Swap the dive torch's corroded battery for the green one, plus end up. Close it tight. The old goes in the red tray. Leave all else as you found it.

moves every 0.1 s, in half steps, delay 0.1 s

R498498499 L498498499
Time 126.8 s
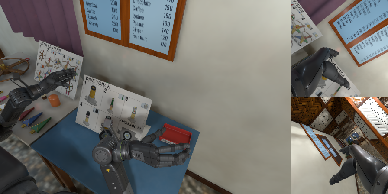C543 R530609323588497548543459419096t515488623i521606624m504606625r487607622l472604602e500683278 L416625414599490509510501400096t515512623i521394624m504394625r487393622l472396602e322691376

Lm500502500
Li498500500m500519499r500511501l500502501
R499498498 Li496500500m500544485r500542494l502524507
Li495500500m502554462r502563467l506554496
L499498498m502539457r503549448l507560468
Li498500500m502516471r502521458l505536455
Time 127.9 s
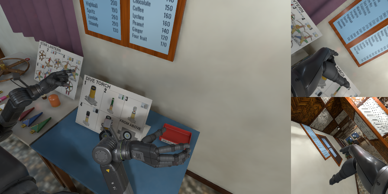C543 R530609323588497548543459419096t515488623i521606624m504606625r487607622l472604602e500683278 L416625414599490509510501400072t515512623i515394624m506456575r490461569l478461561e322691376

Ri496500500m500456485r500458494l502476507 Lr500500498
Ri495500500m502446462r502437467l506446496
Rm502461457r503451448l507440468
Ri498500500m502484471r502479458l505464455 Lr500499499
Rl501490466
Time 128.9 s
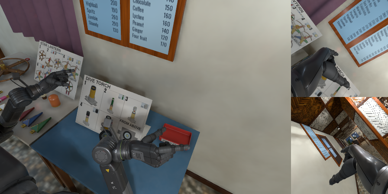C543 R530608323588497548543459419072t515488623i515606624m506544574r490539569l478539560e498684279 L416624414599490509509501400072t515512623i515394624m506456574r490460567l479461560e323691376

R497444495e346514611 L495444496e585490437
R497448497r500501499l501500500e349486604 L498448499e578478441
R499458502r500501499e351470590 L499460502e567474442
R501476504498500499500e360466580 L501478502498500501500e558482446
R501494502e392476562 L501494502e543494460
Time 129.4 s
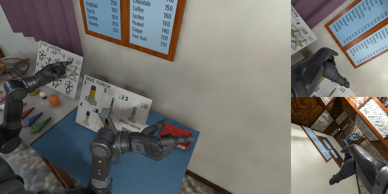C543 R530597323588497548543459419072t515488623i515606624m506544574r490540567l479539560e465686304 L416612414599489509509502400072t515512623i515394624m506456574r490460567l479461560e341689363

Re444490536 Le526502483
hold
R500496500 L501496498
hold
hold
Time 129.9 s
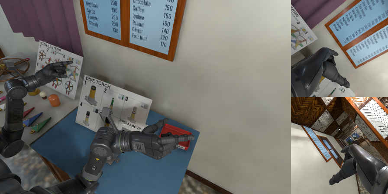C543 R530597323588497548543459420072t515488623i515606624m506544574r490540567l479539560e450683312 L416612415599490509509501400072t515512623i515394624m506456574r490460567l479461560e347688358

Le468494518
Le433484537
Le410474551
Le410466553
Le416460551
Le419454549
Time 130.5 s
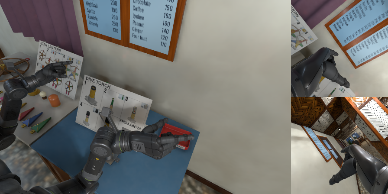C543 R530597323588497548543459420072t515488623i515606624m506544574r490540567l479539560e450683312 L416612415599490509510501400072t515512623i515394624m506456574r490460567l479461560e333684366

Le424448546
Le429444544
Le436440542
Le441438539
Le456448531
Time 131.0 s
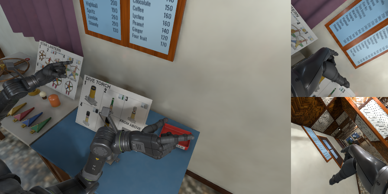C543 R530597323588497548543459419072t515488623i515606624m506544574r490540567l479539560e451683312 L416612415599490509509501400072t515512623i515394624m506456574r490460567l479461560e315672376

hold
hold
hold
L496512515500502506500t500496501i500503501
L493532538500504515500t500491502i500509502
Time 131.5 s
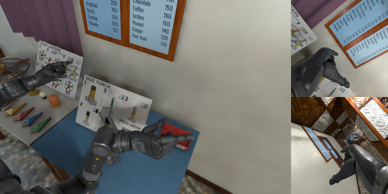C543 R530597323588497548543459419072t515488623i515606624m506544574r490540567l479539560e451683312 L416612415599490509509501400072t515512623i515394624m506456574r490460567l479461560e309665380

L488554561499506525500t500489501i500511501e443446508
L486568575499506533500t500487500i500512500e442432514
L485576587499506537500t500490500i500510500e448424520
L484578589499508537500t500496500i500505500
L484576589500508535500t500498500
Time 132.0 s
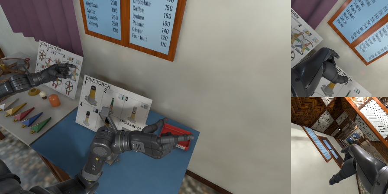C543 R529597323588497548542459419072t515488623i515606624m506544574r490540567l479539560e451683312 L414627429599510505505502400047t515496625i515411625m506456574r490460567l479461560e298653383

L487576588499508537500t500494500i500505500m500500499r500500499l500500499
L492574585499510539500t500499500i500501500m501500500l500499500
L500568579501512540500t500497500i500504500m501500500
L512556566503514538500t500501500i500499500m500500501
L525544551505516539500m499500500
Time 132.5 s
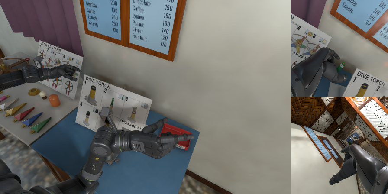C543 R529597324588497548542459420072t515488623i515606624m506544574r490540567l479539560e451683312 L410647451592540497496501400041t515492625i515415625m507456574r490460566l479461560e298639390

L537530536505518539500l500501500
L548518522507520540500
L555506510508522536500
L561502505508524536500
L568506511509524534500
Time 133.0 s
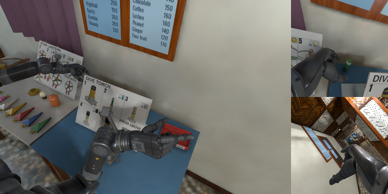C543 R530597324588497548543459419072t515488623i515606624m506544574r490540567l479539560e451683312 L419655459573567486480502402042t515493625i515414625m506456574r490460566l479461560e313634399

L574514524509522534500
L575532543507516525500
L569542558504512516500
L548544556
L529530542501500502500
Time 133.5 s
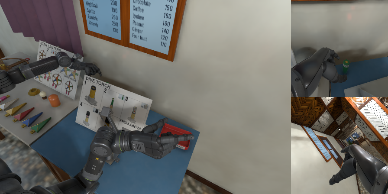C543 R530597324588497548543459419072t515488623i515606624m506544574r490540567l479539560e451683312 L435662467553582479463500407042t515493625i515414625m506456574r490460566l479461560e340630404

L512516522
L504504509
hold
hold
hold
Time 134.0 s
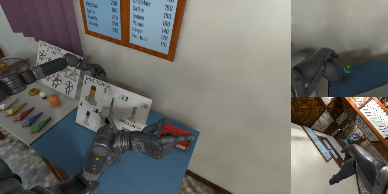C543 R530597323588497548543459419072t515488623i515606624m506544574r490540567l479539560e451683312 L439666473552583479463500407042t515493625i515414625m506456574r490460566l478461560e351630403

hold
hold
L499496496
hold
hold
L499496498
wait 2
L509512492t500496500i500505500
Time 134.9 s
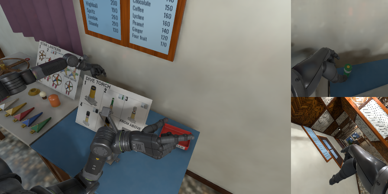C543 R530597324588497548543459419072t515488623i515606624m506544574r490540567l479539560e451683312 L439666473552583479463500407042t515493625i515414625m506456574r490460566l479461560e350631403

L518528487
L526544483e521514494
L528544483t500501500i499500500
L523538486t500497500i500505500l500500499
L518528489t500499500i500501500l501500500
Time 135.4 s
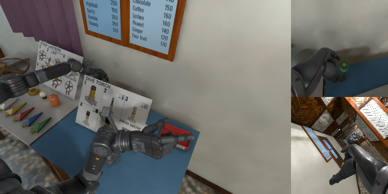C543 R530597324588497548543459419072t515488623i515606624m506544574r490540567l479539560e451683312 L444674471552583479463500407037t515490625i515419625m506456574r490460566l478461560e353633402

L508512494t500498500i500503500
Lt500499500i500498500
hold
Lt500498500i500503500
Lt500495500i500505500
Li500505500
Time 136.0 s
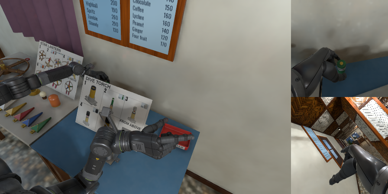C543 R530597323588497548543459419072t515488623i515606624m506544574r490540567l479539560e451683312 L446677470552583479463500407032t515486625i515422626m506456574r490460566l479461560e355635401

Lt500495500i500505500
Lt500495500i500505500
Lt500496500i500506500
Lt500495500i500506500
Lt500495500i500506500
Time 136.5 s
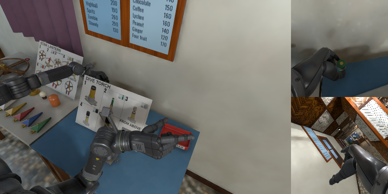C543 R530597324588497548543459419072t515488623i515606624m506544574r490540567l479539560e451683312 L446677470552583479463500407021t515479625i515430626m506457574r490460566l479461560e355635401

Lt500495500i500506500
L501498496t500497499i500504499
Lt500492498i501509497m500500498r500500499l500499498
Lt501486496i502514495m500500497r500500497l500500497
Lt501485496i502514496m500500497
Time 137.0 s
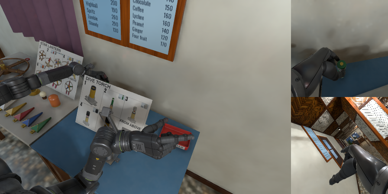C543 R530597324588497548543459419072t515488623i515606624m506544574r490540567l479539560e451683312 L446677470552583479463500407017t515477624i515433625m506456573r490460565l479461558e356635401

Li502514496m500500497r500500497l501500497
L499496498m500500497r500500497
Lm500500497l501499498
Lm500500497r500500497l500500498
hold
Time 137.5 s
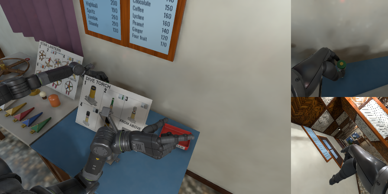C543 R530597324588497548543459419072t515488623i515606624m506544574r490540567l479539560e451683312 L446677470552583479463500407016t515476624i516433625m506456567r490460560l479460554e355635401

L495486496500502500500m500500497r500499497l500500498
L488466492500506500500
L472446483500516500500m500500497l500499499
L450438471500528500500
L433436459500536500500t502486497m500499498r499499499l500499499
L422436452501540498500
